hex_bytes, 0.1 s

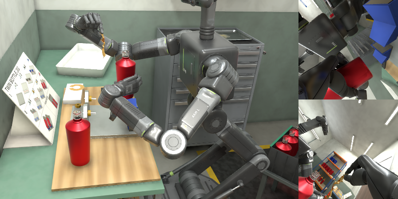R -189 341 1244, 48 42 -77, 38 -89 -25, 0, tips 14 40 125, 16 54 126, 6 44 68, -10 41 61, -21 40 55. L -76 560 1230, -25 9 96, -97 -2 -25, 70, tips 16 0 125, 21 -85 126, 4 -85 126, -12 -86 122, -27 -87 109. Base. Camera 762, 2 46 89, 100 -5 0

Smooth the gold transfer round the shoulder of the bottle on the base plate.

7FB8167F4800800800FFF8008008008008008008008008008008008008008008008008008008008008006D4800800800800800800800800800800800800800800800800800800
